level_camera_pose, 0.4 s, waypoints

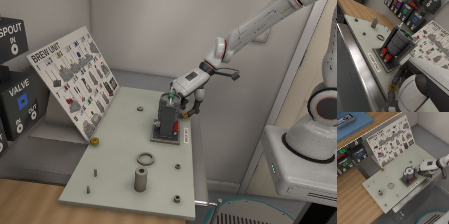R 119 476 782, 0 100 0, -89 0 -46, 9, tips 24 43 155, 25 87 157, 9 61 105, -14 57 94, -30 55 84. Base. Camera 1342, 6 51 86, 99 -12 0
R530619445500600500411500454009t500500500i500500500m500500500r500500500l500500500 B500500500

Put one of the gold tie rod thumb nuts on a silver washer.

R530618445500600500411500454000t501506496i501494496m500500495r500500496l501501496
